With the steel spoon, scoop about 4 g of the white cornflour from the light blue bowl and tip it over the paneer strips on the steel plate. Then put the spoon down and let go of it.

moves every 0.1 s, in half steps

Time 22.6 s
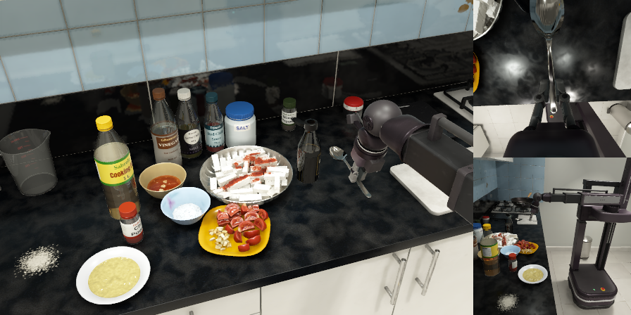C536 R563664458492596527596500527009e577617421

R500458500e500458504
R500476500e500474502
hold
hold
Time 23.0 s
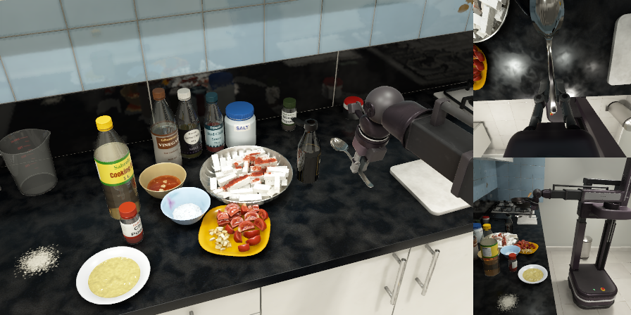C536 R563658458493596526596500527009e577611422

hold
hold
R485502490496504500500
R470504481488510497500
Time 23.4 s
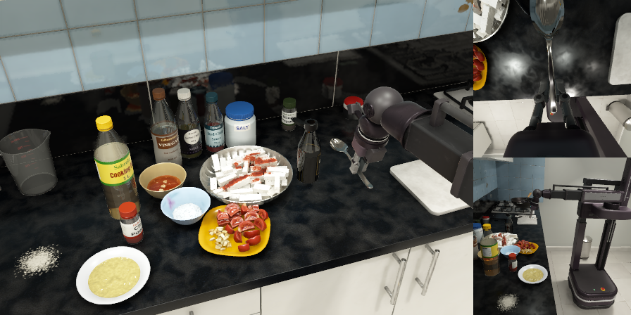C536 R563659458493596526596500527009e575612421

R452506473480516494500
R437506466474518495500
R427506463472520497500
R421504462472522497500
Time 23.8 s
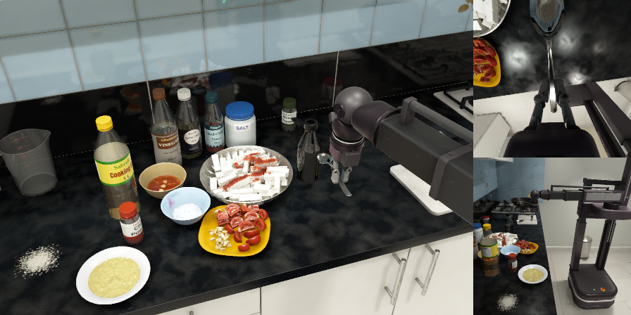C536 R551660451498599511599500515009e561611423

R417502464470522497500
R415498467470522499500
R413496469472522501500
R410492473472524503500
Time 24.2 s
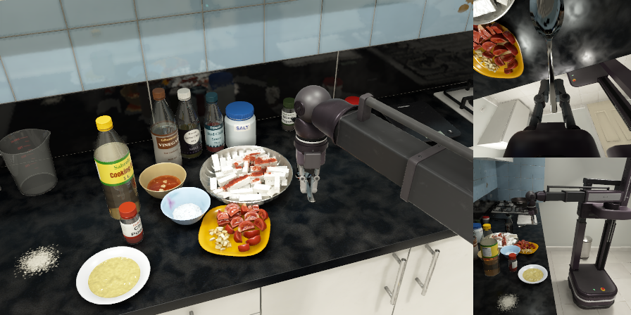C536 R530660443500599487600499495009e544611427

R406490477471524505500
R401488480471522505500
R399484484471522507500
R399482490471522507500
